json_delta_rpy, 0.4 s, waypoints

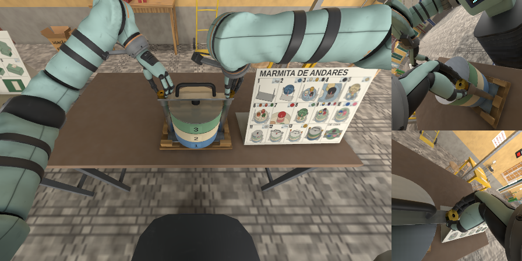R 527 -113 232, 0 0 -100, 80 -60 0, 24, tips 12 21 104, 17 57 105, 3 57 105. L 527 111 233, -1 -1 -100, 45 89 -1, 23, tips 12 -22 105, 17 -58 106, 3 -56 105. Base. Head 0 43. Camera 182 -1 507, 57 0 -82, 0 -100 0

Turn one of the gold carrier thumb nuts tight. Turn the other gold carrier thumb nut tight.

{"right": {"position": {"x": 0.2, "y": 1.6, "z": 0.3}, "rotation": {"roll": 0.0, "pitch": 0.1, "yaw": 4.6}, "thumb": {"thumb_x": -0.2, "thumb_y": -0.9, "thumb_z": -0.1}, "index": {"index_x": 0.0, "index_y": 1.0, "index_z": -0.1}, "middle": {"middle_x": -0.1, "middle_y": 0.9, "middle_z": -0.4}}, "left": {"position": {"x": -0.7, "y": 0.7, "z": -0.5}, "rotation": {"roll": 0.4, "pitch": 0.1, "yaw": 6.4}, "grip": 0.28, "thumb": {"thumb_x": 0.0, "thumb_y": 0.3, "thumb_z": 0.0}, "middle": {"middle_x": 0.0, "middle_y": -0.5, "middle_z": -0.5}}, "base": {"forward": -0.2, "left": 0.1, "turn_left": 0.0}}
